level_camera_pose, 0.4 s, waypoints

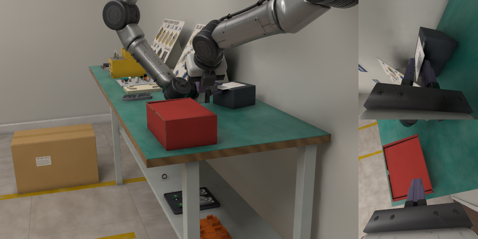R 51 229 1093, -14 74 66, 98 0 20, 0. L 126 317 1469, 82 6 57, -5 100 -4, 18. Base. Camera 395, -1 28 96, 100 3 0
R513557523486574566598500520000 L532579617582506557495600496018 B500500500

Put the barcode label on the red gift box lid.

R513557523486574566598500520001 L531579617582507557495600496000
